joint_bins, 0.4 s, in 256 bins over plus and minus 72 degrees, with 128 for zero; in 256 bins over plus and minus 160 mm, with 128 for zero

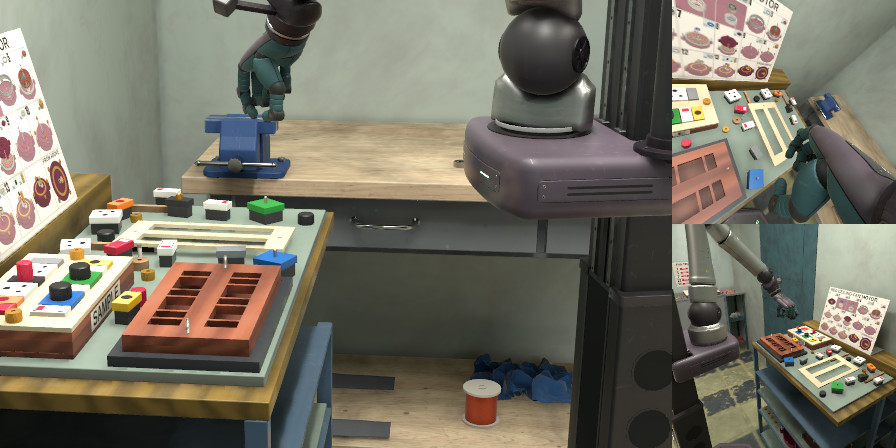R joints -45 14 -45 122 -35 40 95, 434 -65 253, -1 5 -100, 39 -92 -5, 18, tips 17 24 106, 17 70 108, 6 43 74, -10 40 66, -22 39 60. Torso joints 821. Base. Camera 510 1387 547, -12 -95 -29, -99 12 0

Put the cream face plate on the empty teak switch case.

158 147 130 107 151 131 113 48 128 128 128 128 128 128 128 128 128 128 128 128 128 128 128 128 128 128 128
